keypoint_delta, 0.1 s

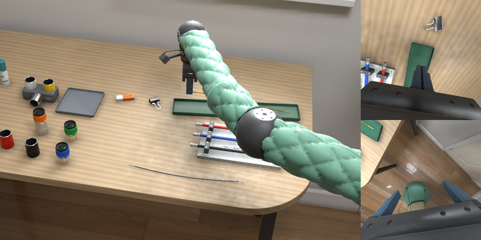R 664 923 1354, 0 100 0, 75 0 66, 110. L 53 1061 1439, 0 100 3, 5 -3 100, 2. Camera 1140, 1 64 77, 100 -2 0

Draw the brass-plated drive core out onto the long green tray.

R500500500500500500500500500 L494534500499501497500501506
